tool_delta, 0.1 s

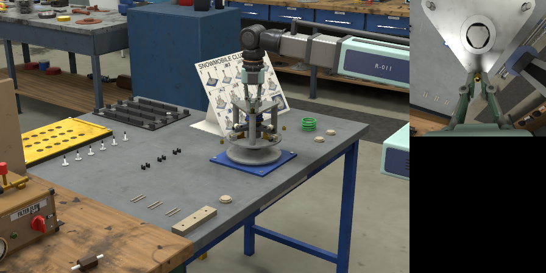R 142 581 1740, 0 100 0, 99 0 -10, 12. Base. Camera 795, -1 36 93, 100 2 0

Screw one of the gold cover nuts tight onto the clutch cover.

R500500501500500579488 B500500500
